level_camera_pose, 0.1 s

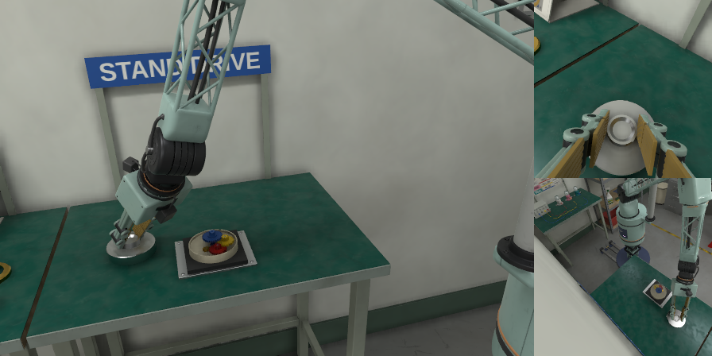R -343 531 856, -50 76 42, 64 0 77, 43. Base. Camera 585, -1 42 91, 100 4 0
R414633464450576542564500577043 B500500500

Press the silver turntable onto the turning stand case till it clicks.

R419627463450576542564500577034
